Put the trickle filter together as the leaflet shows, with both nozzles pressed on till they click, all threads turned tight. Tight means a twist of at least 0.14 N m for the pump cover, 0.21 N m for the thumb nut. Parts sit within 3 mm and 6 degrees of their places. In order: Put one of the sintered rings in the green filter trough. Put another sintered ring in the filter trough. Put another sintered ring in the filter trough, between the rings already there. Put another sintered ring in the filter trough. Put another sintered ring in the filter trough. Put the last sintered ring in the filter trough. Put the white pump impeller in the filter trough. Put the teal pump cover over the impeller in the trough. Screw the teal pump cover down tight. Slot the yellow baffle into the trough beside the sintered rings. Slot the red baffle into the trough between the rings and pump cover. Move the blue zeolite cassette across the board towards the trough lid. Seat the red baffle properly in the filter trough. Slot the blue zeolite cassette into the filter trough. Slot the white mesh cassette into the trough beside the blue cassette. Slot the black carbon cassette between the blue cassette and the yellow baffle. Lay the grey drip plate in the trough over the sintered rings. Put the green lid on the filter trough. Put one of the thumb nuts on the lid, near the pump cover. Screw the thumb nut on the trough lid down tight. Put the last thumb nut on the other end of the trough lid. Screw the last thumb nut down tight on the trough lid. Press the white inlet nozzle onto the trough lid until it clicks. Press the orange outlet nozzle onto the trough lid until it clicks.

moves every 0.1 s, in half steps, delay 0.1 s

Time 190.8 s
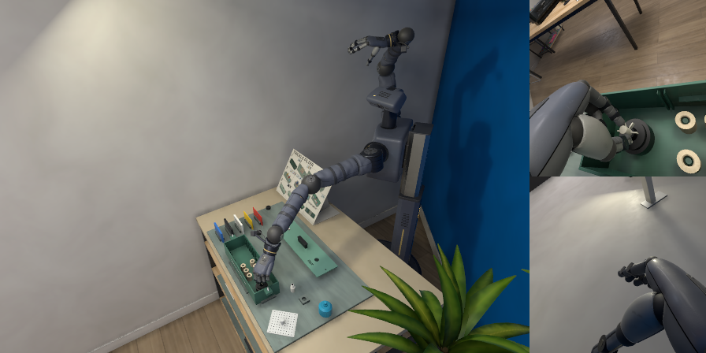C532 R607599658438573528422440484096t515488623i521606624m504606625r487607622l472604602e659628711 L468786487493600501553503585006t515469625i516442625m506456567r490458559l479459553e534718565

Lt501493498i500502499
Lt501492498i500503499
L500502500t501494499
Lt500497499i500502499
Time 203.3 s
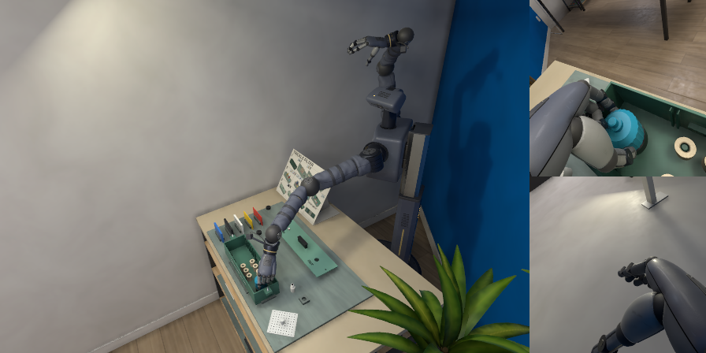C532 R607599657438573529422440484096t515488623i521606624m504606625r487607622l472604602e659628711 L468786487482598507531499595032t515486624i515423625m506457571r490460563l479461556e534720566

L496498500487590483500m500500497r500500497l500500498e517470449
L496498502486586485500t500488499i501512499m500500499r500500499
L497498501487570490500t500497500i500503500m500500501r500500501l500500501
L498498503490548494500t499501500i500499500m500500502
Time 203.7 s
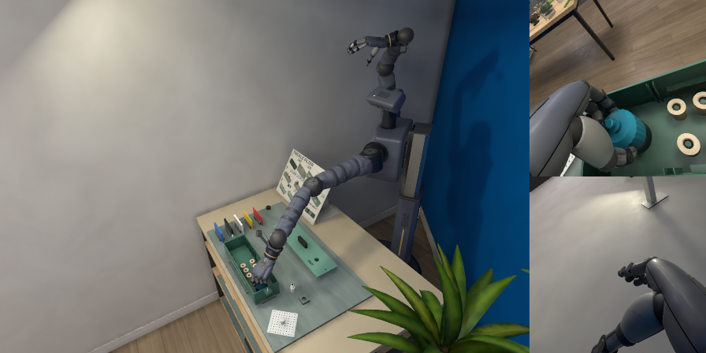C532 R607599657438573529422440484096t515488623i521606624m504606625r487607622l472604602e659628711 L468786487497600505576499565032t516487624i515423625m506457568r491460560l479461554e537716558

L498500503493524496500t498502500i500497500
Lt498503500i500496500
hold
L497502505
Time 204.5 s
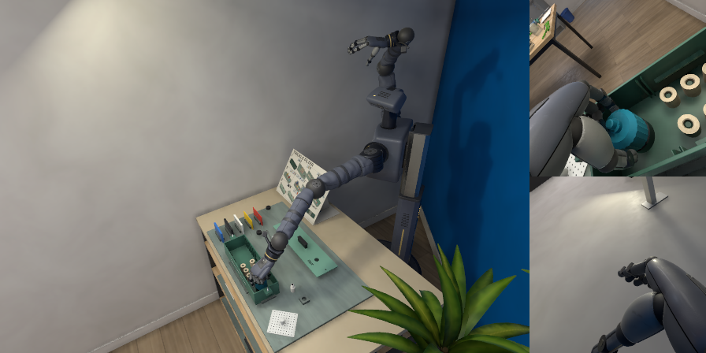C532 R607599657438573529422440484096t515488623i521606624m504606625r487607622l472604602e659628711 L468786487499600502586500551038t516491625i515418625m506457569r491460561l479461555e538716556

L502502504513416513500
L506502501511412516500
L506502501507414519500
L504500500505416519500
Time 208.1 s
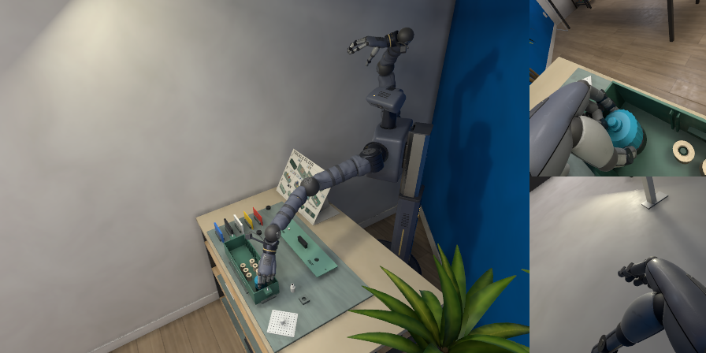C532 R607599657438573529422440484096t515488623i521606624m504606625r487607622l472604602e659628711 L468786487478598504518500598032t516486624i515422625m506457572r490460564l479461558e534722570

L496498500490588482500m500500497r500500497
L496498502485592482500t500484498i501515498l500500498
L496498502485578486500t500493499i500506499m500500501r500500501l500501500
L496498502488556493500t499500500i500499500l500500502
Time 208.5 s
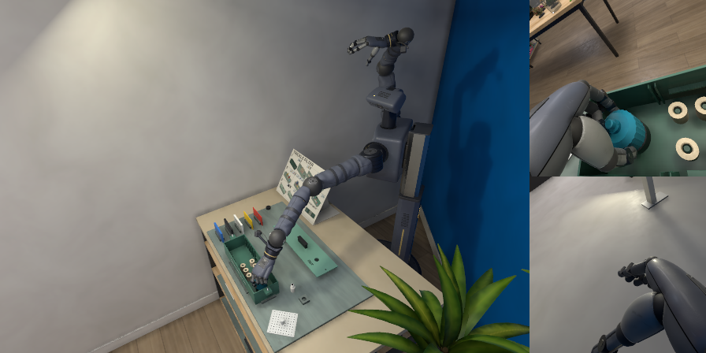C532 R607599657438573529422440484096t515488623i521606624m504606625r487607622l472604602e659628711 L468786487497600504578499563032t518487624i516423625m506457569r490460561l479460555e537716557

L499498502495518497500t498501500i500498500l500500502
L498500503503482502500t498502500i500496500r500500501e495494511
L501502503509446508500t498503500i500496500
L502502501513422513500
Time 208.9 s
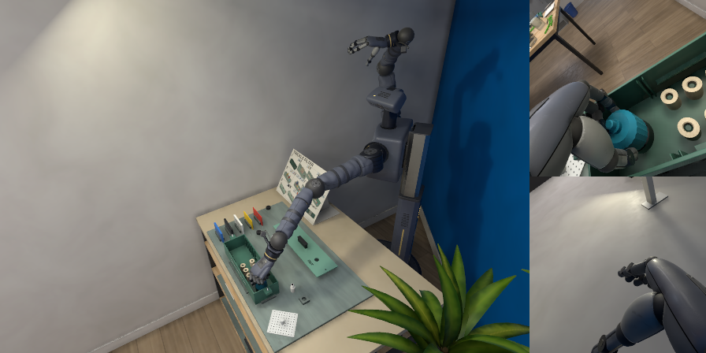C532 R607599657438573529422440484096t515488623i521606624m504606625r487607622l472604602e659628711 L467786487497600504580500559037t516490624i516420625m506457570r490460562l478461557e537715558

L503502502512412514500m500500501
L506502501510414518500t500499500
L506500501507416519500t500499500
L506500501503418518500e499538537
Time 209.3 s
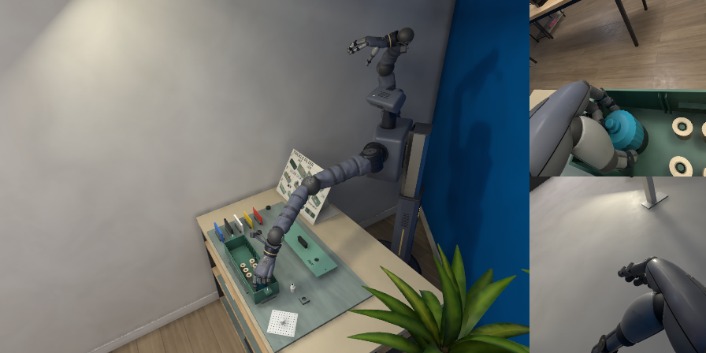C532 R607599657438573529422440484096t515488623i521606624m504606625r487607622l472604602e659628711 L467787488484598507539500592039t516491624i516418625m506457570r490460563l478461557e534719567

L505500503500420519500t499497500i499503500m500500504r500500503l500500503
L505500503497432517500t499495500i499505500
L503500502497450512500
L499500502500486504500t500496500i500505500
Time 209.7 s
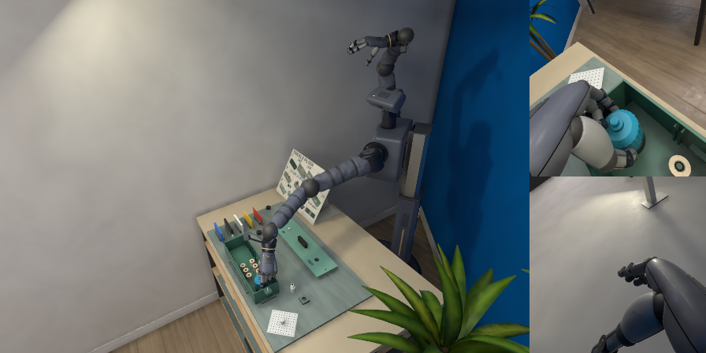C532 R607599657438573529422440484096t515488623i521606624m504606625r487607622l472604602e659628711 L468786488469595493480500598034t515488624i515421625m506457574r490460565l478461559e535728572

L499500497503522495500t501496500i501505500
L497498498503552488500t501489499i501511499m500500497r500499498l501500498e492470498
L495498497501572482500t501483497i502517497r500500497
L495500497498580480500m500500497r500500497l501500497
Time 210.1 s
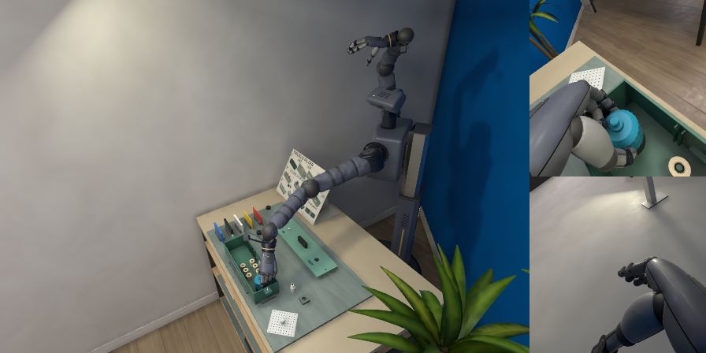C532 R607599657438573529422440484096t515488623i521606624m504606625r487607622l472604602e659628710 L468786487474596500500500600032t515486624i515422625m506457573r490460564l479461559e534723570

L495500497494584480500t501482497i502519496m500500497r500500497
L496498500491586480500t501481497i502518497m500500497r500500497l501500498e508460451
L496498500488590481500m500500497r500500497l500500498
L496500502486588485500t501487499i502512499
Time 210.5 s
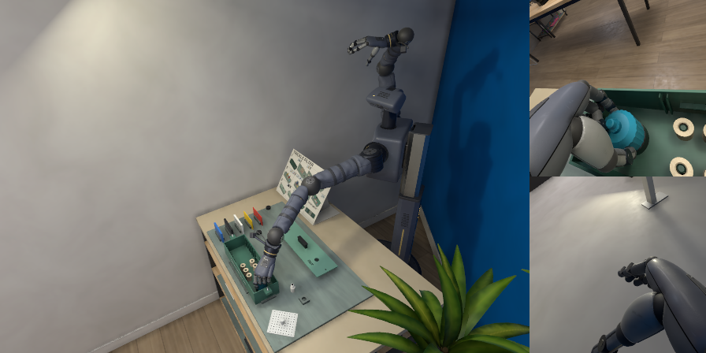C532 R607599657438573529422440484096t515488623i521606624m504606625r487607622l472604602e659628710 L467787487489599507551500586032t515487624i515423625m506457569r490460561l479460556e535717564

L496498502486572489500t499496500i500503500m500500501r500500501l500500501
L498498503490552494500t498501500i499499500
L498500503493526496500t497501500i499497500
Lt498502500i500496500
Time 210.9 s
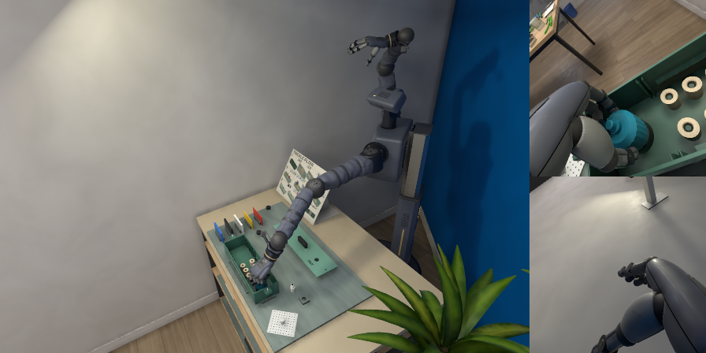C532 R607599657438573529422440484096t515488623i521606624m504606625r487607622l472604602e659628711 L467786487499600501587500549034t517489625i515423625m506457569r491460561l479460556e538715554

L497500505498502499500t499503500
Li500498500
Lt500501500m500500501
L498502503501496498500
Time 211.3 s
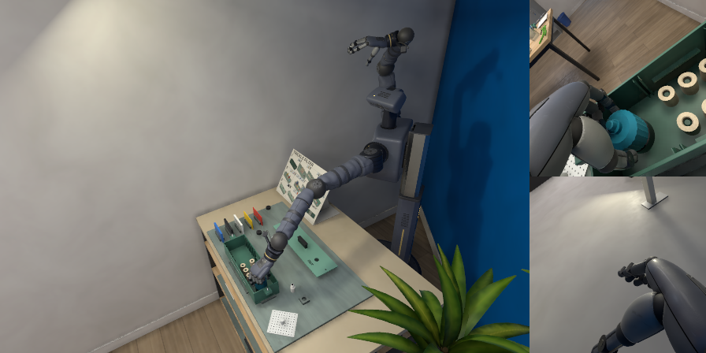C532 R607599657438573529422440484096t515488623i521606624m504606625r487607622l472604602e659628711 L467786487500600500589500545039t516492625i515419625m506457569r490460561l479460556e539715554

L499502506504480500500
L500502504509458505500t499499500
L501504505511436509500m500500502e479496546
L503504502513420513500
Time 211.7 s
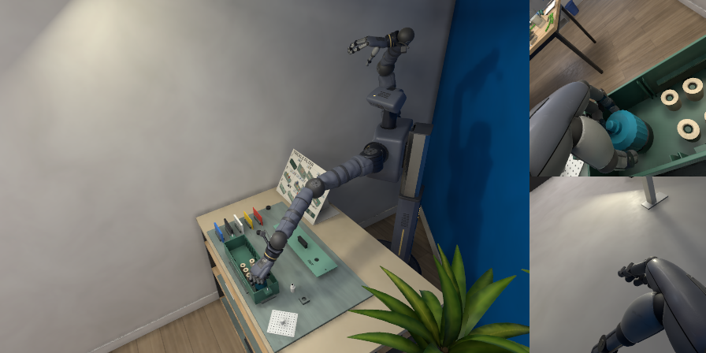C532 R607599657438573529422440484096t515488623i521606624m504606625r487607622l472604602e659628711 L467786487498600504581500558039t516491624i515419625m506456569r490460561l479460556e537715557

L505504503511414516500
L505504503509414517500m501501501
L504500500505416519500
L506500501502416520500m501500499
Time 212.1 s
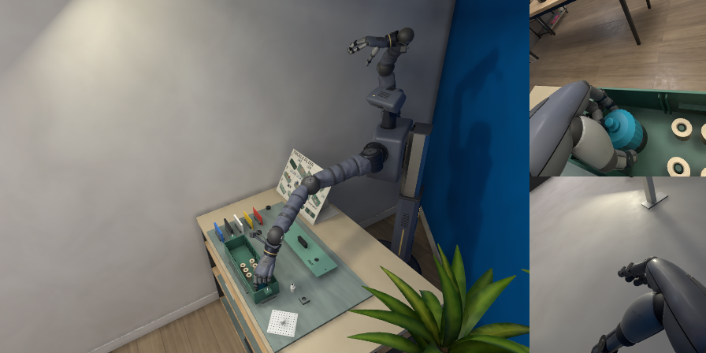C532 R607599657438573529422440484096t515488623i521606624m504606625r487607622l472604602e659628711 L467787488483598508536499593038t515491624i515419625m506457571r490460561l479460556e534719567

L505500503499422518500t500495500i500505500m500500503r500500505l500501503
L504500505498436515500
L503500502498456511500i501500500l500500503
L500500500499492502500t500496500i500499500e499496497
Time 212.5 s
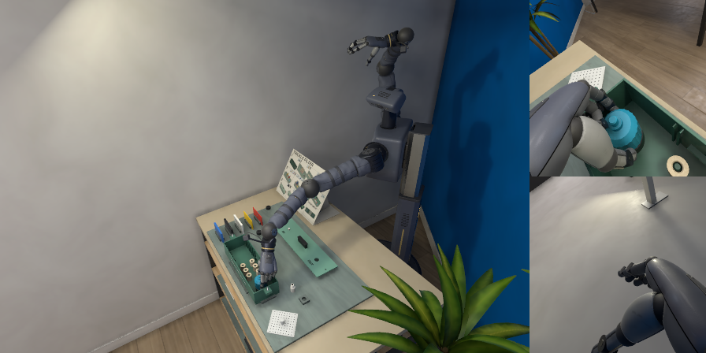C532 R607599657438573529422440484096t515488623i521606624m504606625r487607622l472604602e659628711 L468787488469595493478500597034t515487625i515420626m507457574r491460566l479461559e535728572

L499500497501530494500t500501500
L498498496502558485500t500495499i500507499m500500499r500500499l500500499
L498498496500574481500t501488498i501514498m500500497r500500497l500500497
L496498495498582480500t501483497i502519497l501500497
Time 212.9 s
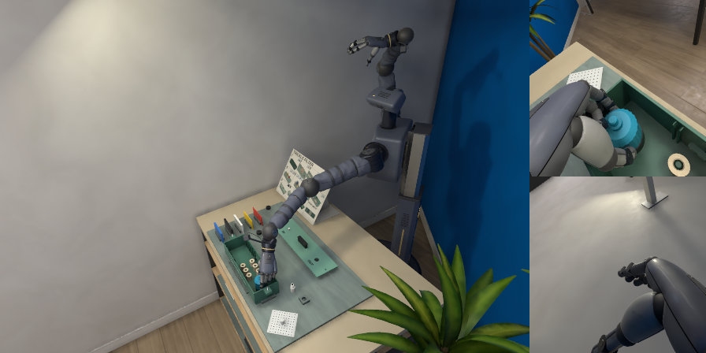C532 R607599657438573529422440484096t515488623i521606624m504606625r487607622l472604602e659628711 L468787488473596499496500600033t515486624i515419625m507457574r491460566l479461560e534725571

L497498498495584481500i502517498m500500497r500500497l501499497
L496498500491586480500t500481497i502518497m500500497r500500497l501499497e513458452
L496498500487590483500m500500497
L496498502486586485500t500488499i501510499m500500499l500500499
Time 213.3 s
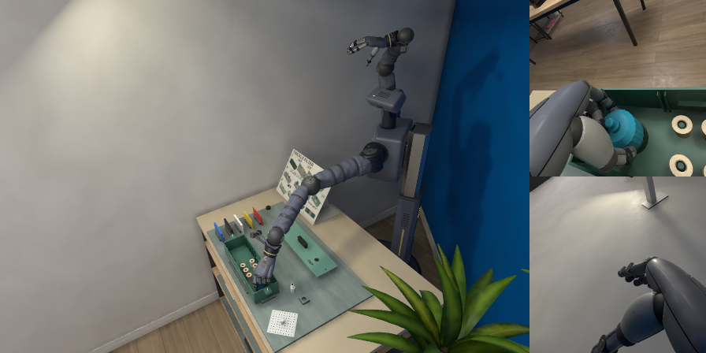C532 R607599657438573529422440484096t515488623i521606624m504606625r487607622l472604602e659628711 L467787488490599508554499584031t516486624i515422625m507457570r491460562l479460556e535717563

L496498502487568490500t499498500i500501500m500500501r500500501l500500501
L496498502491540495500t498501500i500498500r500500502
L499498502498500499500t497502500i499497500
L500500504505462503500t498502500i500496500
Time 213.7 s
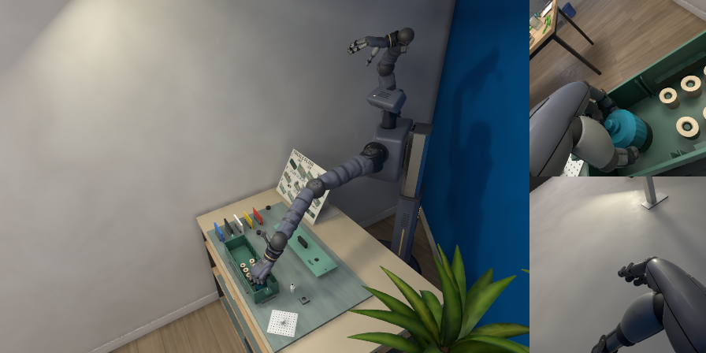C532 R607599657438573529422440484096t515488623i521606624m504606625r487607622l472604602e659628711 L467787487499600502586500550035t517489624i515421625m506457571r491460562l479460556e538715555

L500500504511434509500i500497500
L502500504512418514500
L506500501510414518500e480520556
L506500501507416519500m500501500
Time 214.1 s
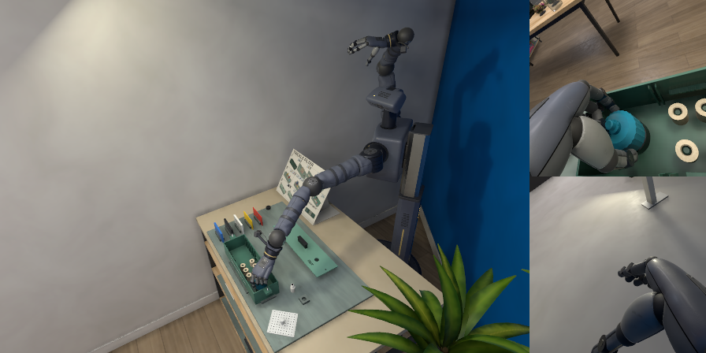C532 R607599657438573529422440484096t515488623i521606624m504606625r487607622l472604602e659628711 L467787488489599508553499585038t516490624i515418625m506456571r491460563l479460556e534718565

L505500503505416519500
L505502503501418517500i500499500m500500501r500500501l500501501
L505500503500424516500t499495500i500505500m500500503r499500503l500501504
L503500502498438515500
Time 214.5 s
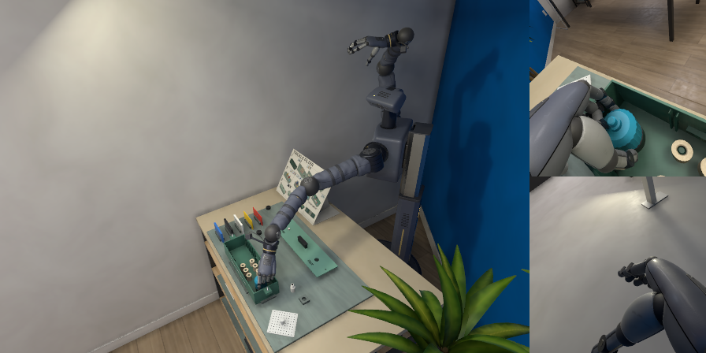C532 R607599657438573529422440484096t515488623i521606624m504606625r487607622l472604602e659628711 L468787488474597501503499600038t516490624i515417625m506457571r491460563l479460556e534724571

L502500501497462510500i500501500
L500500500500500500500t500496500i500499500e498492499
L498498499502536492500i500505500
L498498496502562485500t501490499i501513499m500500498r500499498l500500498
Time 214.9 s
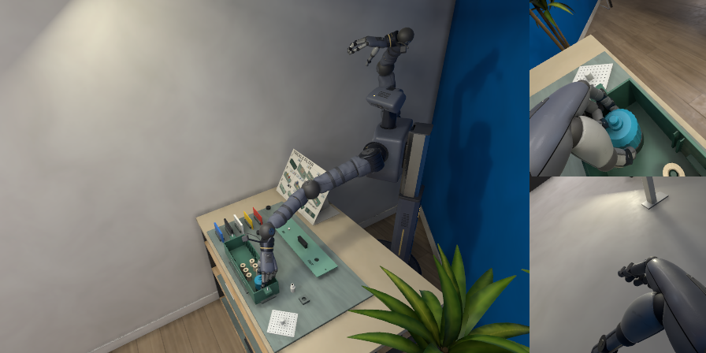C532 R607599657438573529422440484096t515488623i521606624m504606625r487607622l472604602e659628711 L468787488470595494481500598033t515486625i515419625m506457574r490460566l479461560e534726572

L498498496500576481500t501484497i502519497m500500497r500500497l501500497
L498498496498582480500t501484497m500500497
L497498498494584480500t500482497i501518497m500500497r500500497l501499497
L496498500490588482500m500500497r500500497e512464449
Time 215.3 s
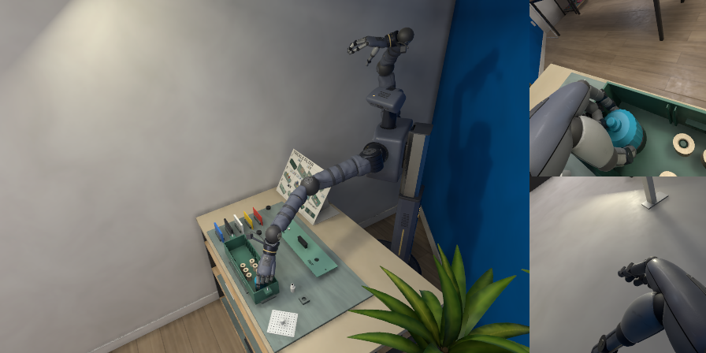C532 R607599657438573529422440484096t515488623i521606624m504606625r487607622l472604602e659628711 L468787488481598506528499596031t516485624i516422625m506457571r490460563l479461557e534720568

L495498501487592483500t500481497m500500497l500500498
L496498502486582485500t500490499i501509499m500500499r500500499
L496498502487564490500t499500500i501500500m500500501r500500502l500500501
Lt497501500i500498500r500500502
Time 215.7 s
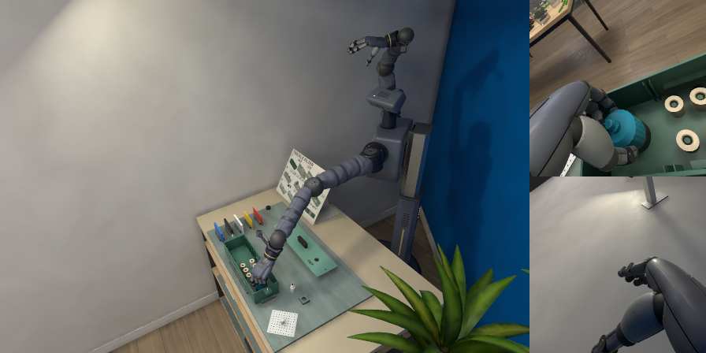C532 R607599657438573529422440484096t515488623i521606624m504606625r487607622l472604602e659628711 L468787487499600504582499557032t519487624i515422625m506457569r490460561l479460555e538716555

L497498505500492500500t497502500i500496500
L500500504507456504500t498502500i500496500e486492531
L501502503513430510500i500497500
L502502504512418514500
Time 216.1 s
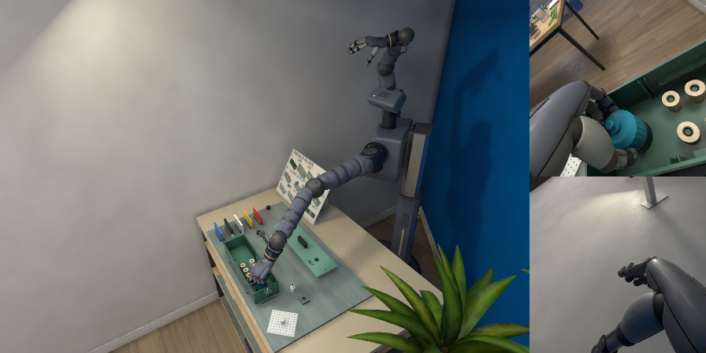C532 R607599657438573529422440484096t515488623i521606624m504606625r487607622l472604602e659628711 L467787487497600504578499562037t516490625i516419625m506457570r490460563l479460556e537715557

L505502503509414517500
L506500501506416518500
L506500501503416518500
L505500503500416519500
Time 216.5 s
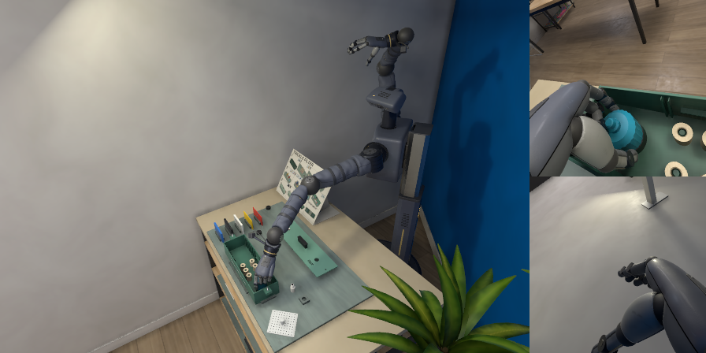C532 R607599657438573529422440484096t515488623i521606624m504606625r487607622l472604602e659628711 L467787488479598505523499597038t516491625i515418625m506457570r490460563l479460556e534722570

L504502505499426518500t499495500i499505500m500500504r500499504l500501504
L503502502498442515500
Lt500495500i500500501
L500498500501508498500t500496500i500498500e497488501
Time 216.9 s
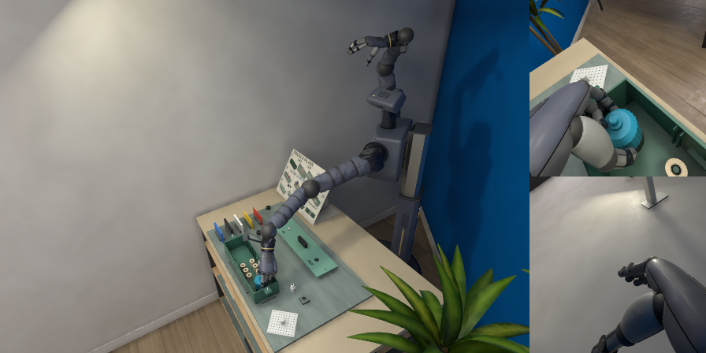C532 R607599657438573529422440484096t515488623i521606624m504606625r487607622l472604602e659628711 L468787488469595492475500597034t515487625i515420625m506457574r490460566l478461559e535729571

L499498497502542489500i500505500r500500499e492472502
L498498496501566482500t500491499i501513499m500500498r500500497l501499498
L498498496500578481500t500484497i502519497m500500497
L496498495497582482500t500483497m500500497r500500497l501500497
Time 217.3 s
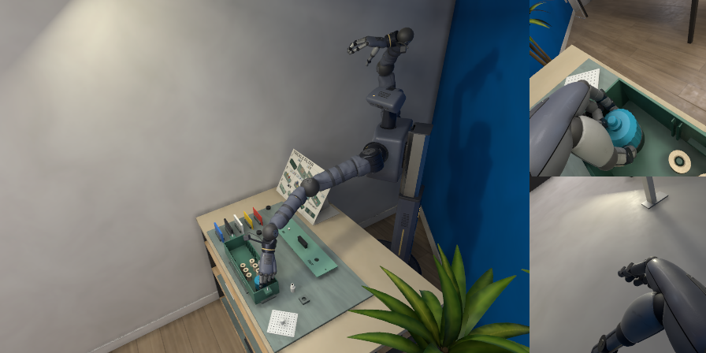C532 R607599657438573529422440484096t515488623i521606624m504606625r487607622l472604602e659628711 L468787488476597502509500600032t516485625i515421626m506457573r490459565l479461559e534722569

L497498498493584481500t500481497i502518497m500500497r500500497l501500498
L496498500488588481500m500500497r500500497l500500498e513468444
L495498501485592482500t500482497i501515498l500500498
L496498502485580486500t500492499i501507499m500500499r500500499l500500499
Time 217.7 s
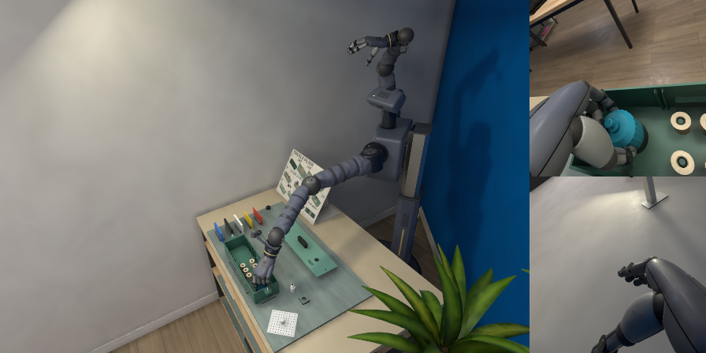C532 R607599657438573529422440484096t515488623i521606624m504606625r487607622l472604602e659628711 L467787488491599507559499581032t516486624i515422625m506456570r490459562l479460556e535716562

L496498502489560491500t499500500i500499500m500500501r500500502l500500501
L496498502491536495500t497501500i499498500r500500502
L497498505495516497500t497502500i499496500
Lt498502500i500496500
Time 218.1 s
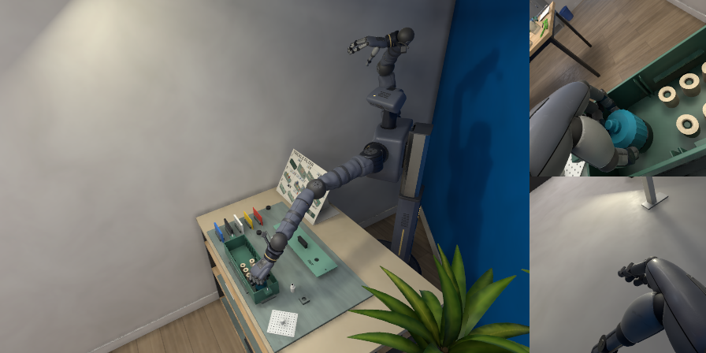C532 R607599657438573529422440484096t515488623i521606624m504606625r487607622l472604602e659628711 L467787487500600501588500548035t518489625i515422625m506457570r490460562l479460556e539715553

hold
hold
L496500507502488501500
L498498508505470503500
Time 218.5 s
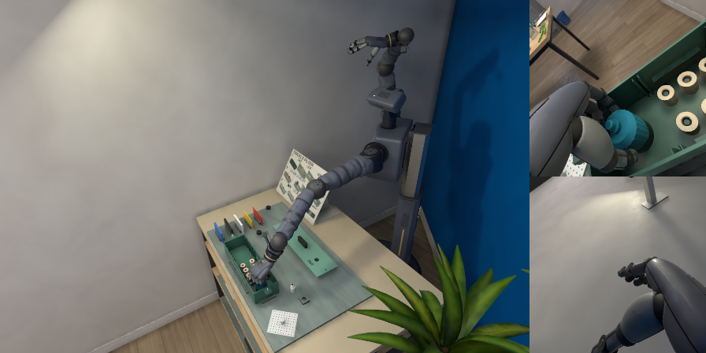C532 R607599657438573529422440484096t515488623i521606624m504606625r487607622l472604602e659628711 L467787487500600501589499546038t516491625i515418625m506456570r490460563l479460556e539715553

L500498507509446508500e479492543
L501500505513424513500
L505500503512414514500
L505500503509416517500
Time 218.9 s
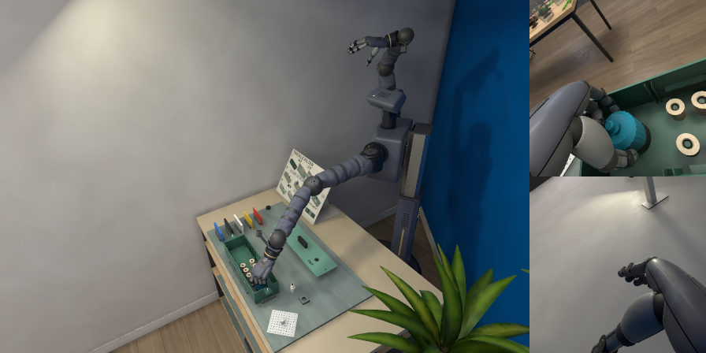C532 R607599657438573529422440484096t515488623i521606624m504606625r487607622l472604602e659628711 L467787488491599508561500579039t516491625i515418625m506456571r490460563l479460556e535716563

L504500505506416518500m501501500
L504502505503416518500e496540542
L504502505500418519500t499498500i500502500m500501504r500500504l500501503
L505500503499428518500t499496500i499505500e508548514
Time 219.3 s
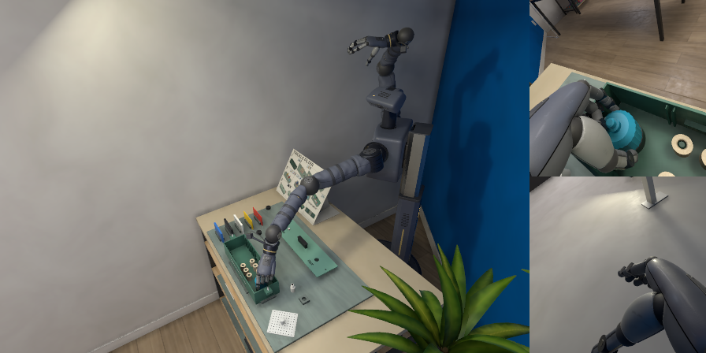C532 R607599657438573529422440484096t515488623i521606624m504606625r487607622l472604602e659628710 L467787488474597502505500600039t516491625i515418625m507457571r490460563l479460557e533724572

L505500503497444512500i499500500m499500503
L501500503499480506500t500496500i500499500
L500500500500516496500t500496500
L499498497501548487500t500496500
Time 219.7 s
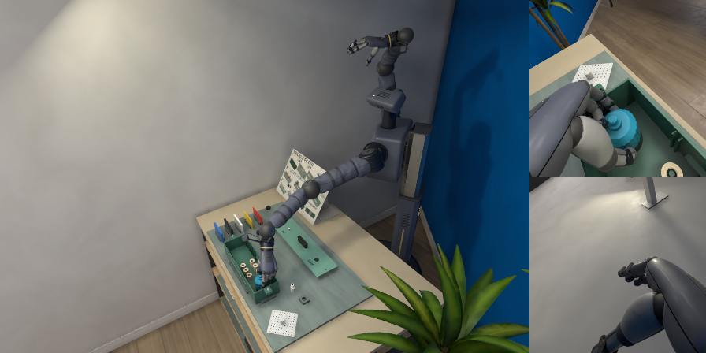C532 R607599657438573529422440484096t515488623i521606624m504606625r487607622l472604602e659628711 L468787488468595493477500597034t515486625i515418625m506457575r490460566l478461559e534728572

L496498495501570482500t500501500i500501500
L494498494500580481500t500494499i500508500m500500499r500500499e498456476
L495500497495582481500t500487498i501514499m500500497r500500497l501499498e498454464
L497500498491584480500t501482497i502517498m500500497
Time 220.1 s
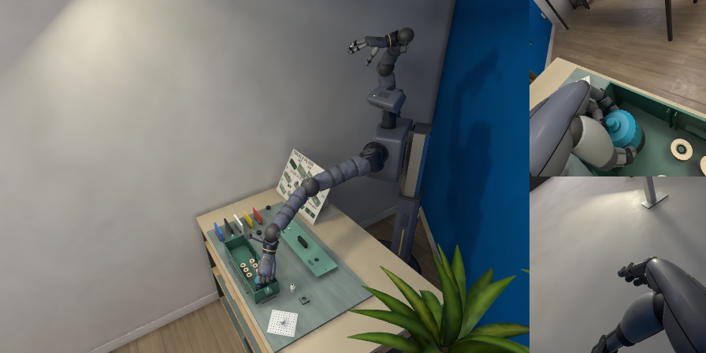C532 R607599658438573529422440484096t515488623i521606624m504606625r487607622l472604602e659628711 L467787488479598505520500598033t516486625i515420625m506457574r490460566l478461559e534723570

L496500500488590481500m500500497r500500497l501499497
L495500501485590482500t499484498i501513498
L496500502485576486500t498494500i500505500m500500499r499500500l500501500
L495500504489556491500t497500500i499499500m500500501r500500502l500500502
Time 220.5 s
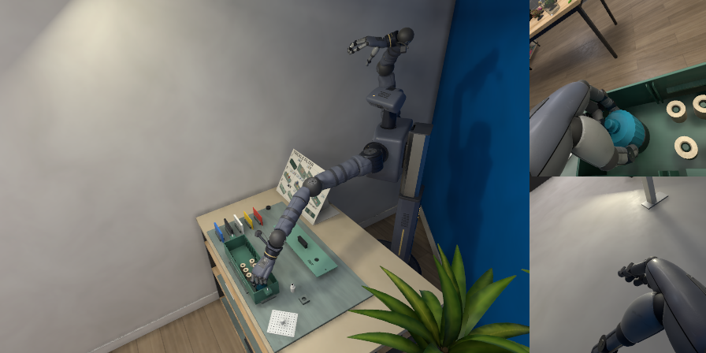C532 R607599657438573529422440484096t515488623i521606624m504606625r487607622l472604602e659628711 L467787488495600505574500568031t519486625i516422625m506457572r490460563l479460556e536717560

L494500506491532495500t496501500i499497500l500500502
Lt496502500i499496500
Lt498502500i500496500
hold
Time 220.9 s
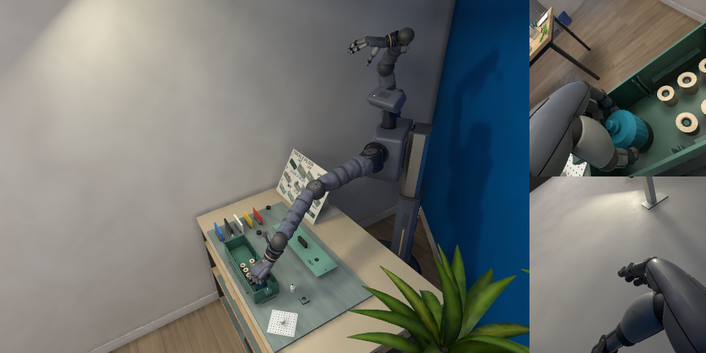C532 R607599657438573529422440484096t515488623i521606624m504606625r487607622l472604602e659628711 L467787487500600500589500546037t517489625i515419626m506457572r490460565l479460558e538717555

hold
L498500508503486499500
L499500509508466502500
L500502507512440507500e482498541
